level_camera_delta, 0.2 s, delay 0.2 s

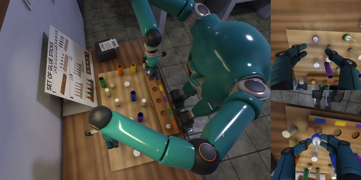R 68 683 499, 0 100 -1, 41 -1 -91, 21, tips 0 -20 145, 12 19 146, -12 19 146. L -108 663 147, 0 100 1, -22 -1 98, 49, tips 0 34 145, 12 -33 147, -12 -32 146. Base. Camera 780, -1 87 49, 100 1 0

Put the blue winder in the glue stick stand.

R518533498500502498485t500510497i500492498m500492497 L491503497499500501501t500500500i500499500m500499500
